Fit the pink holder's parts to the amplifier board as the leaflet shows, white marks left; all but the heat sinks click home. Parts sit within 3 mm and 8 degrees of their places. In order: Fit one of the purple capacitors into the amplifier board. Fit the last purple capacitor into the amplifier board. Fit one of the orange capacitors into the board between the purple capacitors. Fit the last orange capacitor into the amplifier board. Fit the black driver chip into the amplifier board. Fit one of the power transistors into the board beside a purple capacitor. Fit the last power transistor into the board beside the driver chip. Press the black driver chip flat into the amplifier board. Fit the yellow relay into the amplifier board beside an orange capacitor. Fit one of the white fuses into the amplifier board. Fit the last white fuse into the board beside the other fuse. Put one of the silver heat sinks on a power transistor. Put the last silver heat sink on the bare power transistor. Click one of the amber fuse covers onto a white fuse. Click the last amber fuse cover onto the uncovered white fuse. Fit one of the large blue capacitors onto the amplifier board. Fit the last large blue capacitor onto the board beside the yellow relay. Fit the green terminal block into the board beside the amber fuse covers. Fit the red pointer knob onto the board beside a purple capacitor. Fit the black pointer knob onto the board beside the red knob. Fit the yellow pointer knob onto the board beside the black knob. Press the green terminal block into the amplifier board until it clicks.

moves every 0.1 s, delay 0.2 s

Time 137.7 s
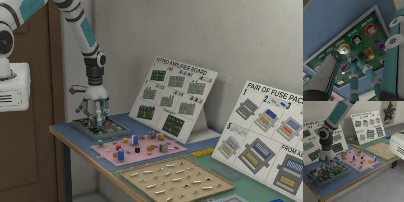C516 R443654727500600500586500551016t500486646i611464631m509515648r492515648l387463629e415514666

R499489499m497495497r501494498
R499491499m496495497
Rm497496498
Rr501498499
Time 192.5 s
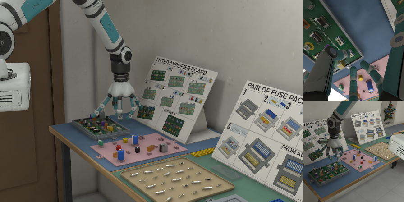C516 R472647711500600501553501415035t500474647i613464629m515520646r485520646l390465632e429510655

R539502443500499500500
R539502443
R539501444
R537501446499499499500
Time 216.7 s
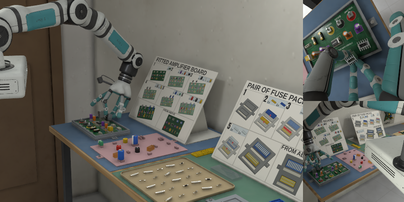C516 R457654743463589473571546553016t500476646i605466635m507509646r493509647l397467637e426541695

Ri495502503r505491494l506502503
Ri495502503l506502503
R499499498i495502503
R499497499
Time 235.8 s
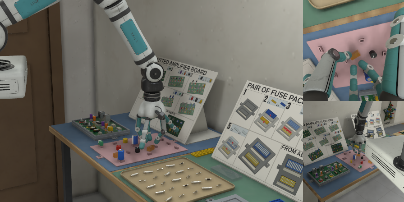C516 R499653663500600500419500558025t500480647i611464631m512517647r488517647l389464631e443507648

R496510499
R497512498
R499510499
R499506499
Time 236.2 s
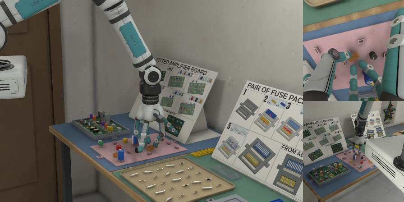C516 R498657663500600500419500558025t500480647i611464631m512517647r488517647l389464631e443508648

R499502499
hold
Rt500502500i502499498m499498500r501498500l498499498
Rt500505500m497496500r503496500
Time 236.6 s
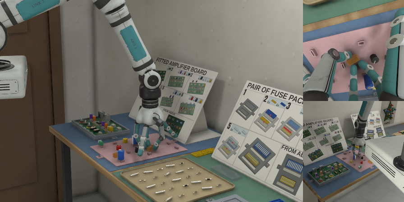C516 R498659663501600500419500558025t500480647i611464631m512517647r488517647l389464631e445510648

R500500499t500505500m497496500r503495500
Rt500505500m497495500r503495500
Rt500505500m497495500r503495500
Rt500501499m499499499r501499499
Rt500504497i498501501m498497497r502496497l501500501
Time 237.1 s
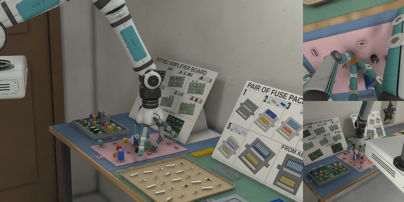C516 R498659663501600500419500558015t500485647i613463629m509513647r491513647l388463630e445511648

R499500499i496501503l503501503
Rt500505498i496502504m498497498r502496498l504501504
Ri498501502m498497499
Rl503501503
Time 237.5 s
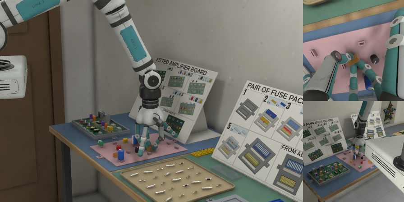C516 R498659663501600500419500558013t500485647i609464632m509512646r492512647l388464630e445511648

hold
hold
hold
R499496499
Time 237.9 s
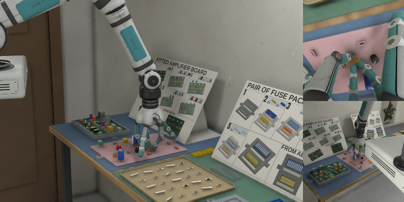C516 R498659663501600500419500558013t500485647i607465634m509512647r492512647l392465634e445511648

R499491500
R497481501
R493473505500501500500
R481473514500504500500
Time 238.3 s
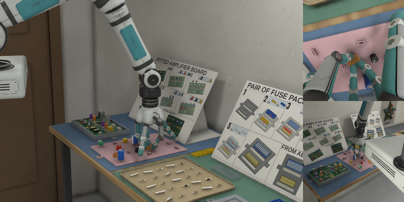C516 R498658663501600500419500558013t500485647i607465634m509512647r492512647l394465635e444509648

R468479525500506501500
R457488535500508501500
R451496541500510500500
R448499543500510500500
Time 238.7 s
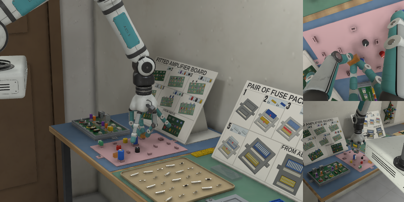C516 R490648670500600500422500562013t500485647i607465634m508512647r492512647l394465635e437500651

R447499543500510501500
R447499543501510501500
R447501543501510501500i499500500m500496499
R448505542500510501500
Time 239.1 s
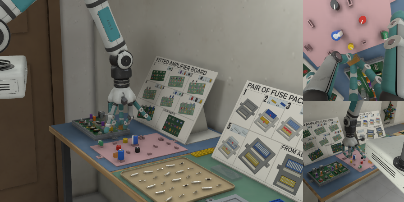C516 R469647689500600499432501573013t500485647i607465634m508512647r492512647l394465635e427495663

R452509540500509500500
R463512530501507500500t500505497i496501503r500496499
R475512519501505501500
R487508509
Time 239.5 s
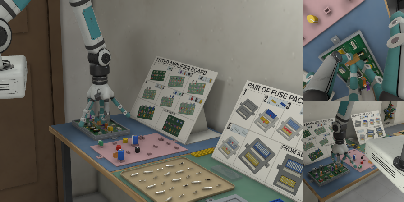C516 R447649708501600499444501583013t500485647i606466635m508512647r493512647l394465635e416495676

R495504503
hold
hold
hold
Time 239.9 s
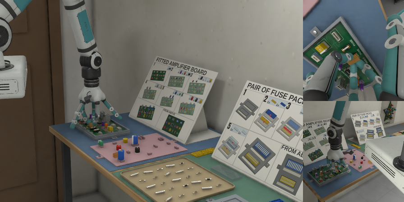C516 R440653714500600499447500585013t500485647i602467638m508512647r492511647l394465635e414498681

hold
R500501500501502500500
R500503501
R500505501500501500500
